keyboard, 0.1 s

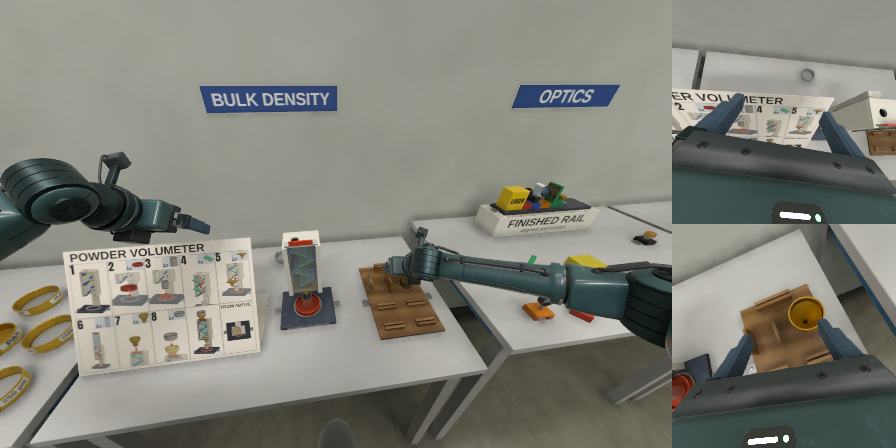R 199 478 493, 4 73 68, 100 -1 -4, 90. L -334 262 390, 1 72 70, 100 1 -2, 106. Base. Camera 606, 0 54 84, 100 0 0

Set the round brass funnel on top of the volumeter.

R> d10 f8 w6 k1
